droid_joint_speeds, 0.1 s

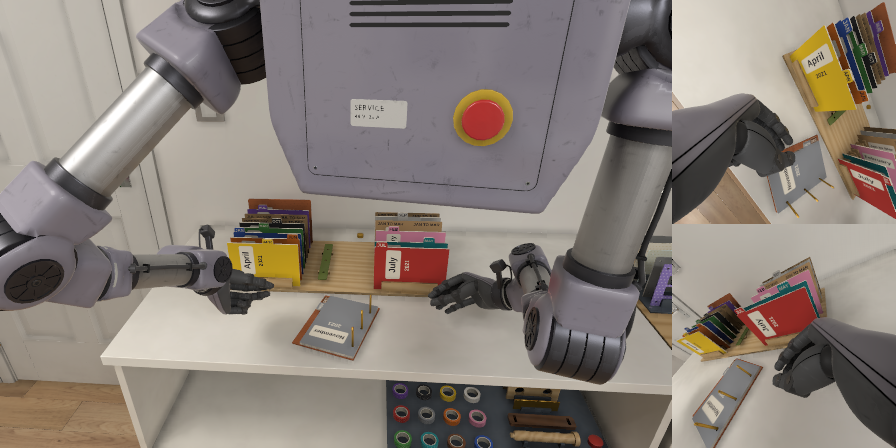R joints -12 -5 93 59 -59 -6, 352 -32 82, -19 86 -47, 98 13 -15, 4, tips 15 37 125, 21 57 125, 5 57 125, -12 57 122, -30 58 110. L joints -52 31 117 33 -19 109, 243 324 132, 56 -75 -35, -32 -58 75, 9, tips 15 -35 124, 22 -59 125, 5 -59 125, -11 -40 65, -27 -38 59. Torso joints 713. Base. Camera -479 -27 690, 86 23 -46, 25 -97 -2

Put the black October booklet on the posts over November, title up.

[0.00, 0.00, 0.00, 0.00, 0.00, 0.00, 0.95, 0.000, 0.000, 0.000, 0.000, 0.000, 0.000, 0.000, 0.000, 0.000, 0.000, 0.000, 0.000, 0.000, 0.000, 0.000, 0.07, 0.73, -0.07, -0.13, 0.14, 0.17, 0.91, 0.000, 0.000, 0.000, 0.000, 0.000, 0.000, 0.000, 0.000, 0.000, 0.000, 0.000, 0.000, 0.000, 0.000, 0.000, 0.000, 0.000, 0.000, 0.00]
